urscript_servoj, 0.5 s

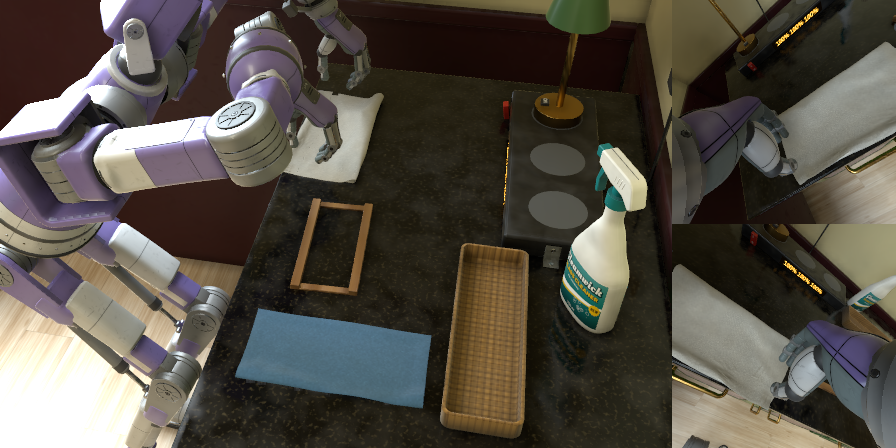R joints 144 9 -86 119 -95 96 -71, 378 81 53, -17 -1 -99, 99 1 -17, 36, tips 15 21 124, 21 72 126, 4 73 125, -12 73 121. L joints 107 95 -49 137 89 -85 44, 374 314 53, -17 0 -99, -99 -1 17, 37, tips 15 -21 124, 21 -73 125, 4 -73 126, -12 -73 122. Torso joints 295. Base. Camera 710 -1048 909, -18 73 -66, 97 24 0
servoj([2.5156, 0.1582, -1.4963, 2.0791, -1.6626, 1.6827, -1.2430]) # right
rq_move(158) # right
set_thumb([0.015, 0.021, 0.124]) # right
set_index([0.021, 0.072, 0.126]) # right
set_middle([0.004, 0.073, 0.125]) # right
set_ring([-0.012, 0.073, 0.121]) # right
servoj([1.8606, 1.6570, -0.8508, 2.3964, 1.5557, -1.4798, 0.7724]) # left
rq_move(157) # left
set_thumb([0.015, -0.021, 0.124]) # left
set_index([0.021, -0.073, 0.125]) # left
set_middle([0.004, -0.073, 0.126]) # left
set_ring([-0.012, -0.073, 0.122]) # left
set_torso([0.295])
set_base([0.000, 0.000, 0.0000])

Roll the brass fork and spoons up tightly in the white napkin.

servoj([2.5104, 0.1554, -1.5956, 2.0711, -1.8789, 1.6521, -1.2318]) # right
set_index([0.021, 0.072, 0.125]) # right
servoj([1.7886, 1.6326, -0.9059, 2.3727, 1.3419, -1.2772, 0.7982]) # left
rq_move(158) # left
set_index([0.021, -0.072, 0.125]) # left
